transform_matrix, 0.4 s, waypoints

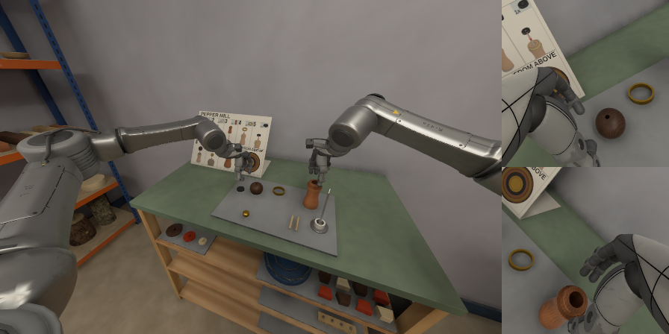R 677 -52 141, 0 0 -100, 99 17 0, 61, tips 12 13 134, 26 90 135, 7 90 135, -11 44 72. L 678 204 93, -2 -23 -97, -99 15 -1, 24, tips 15 -22 122, 17 -79 124, 7 -47 80, -11 -43 71. Base. Head 17 30. Camera 143 27 462, 83 25 -50, 28 -96 0
right matrix: -0.167 0.986 -0.001 0.677 0.986 0.167 0.002 -0.052 0.002 0.000 -1.000 0.141; gripper: 0.061; thumb: 0.012 0.013 0.134; index: 0.026 0.090 0.135; middle: 0.007 0.090 0.135; ring: -0.011 0.044 0.072
left matrix: -0.150 -0.988 -0.024 0.678 -0.960 0.152 -0.233 0.204 0.234 -0.012 -0.972 0.093; gripper: 0.024; thumb: 0.015 -0.022 0.122; index: 0.017 -0.079 0.124; middle: 0.007 -0.047 0.080; ring: -0.011 -0.043 0.071
base: 0.000 0.000 0.000
head: 0.288 0.519

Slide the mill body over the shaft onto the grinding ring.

right matrix: -0.167 0.986 -0.001 0.677 0.986 0.167 0.003 -0.052 0.003 -0.001 -1.000 0.141; thumb: 0.012 0.012 0.134; index: 0.026 0.089 0.135; ring: -0.011 0.044 0.071
left matrix: -0.176 -0.984 -0.017 0.691 -0.962 0.176 -0.209 0.241 0.209 -0.021 -0.978 0.097; index: 0.017 -0.080 0.124
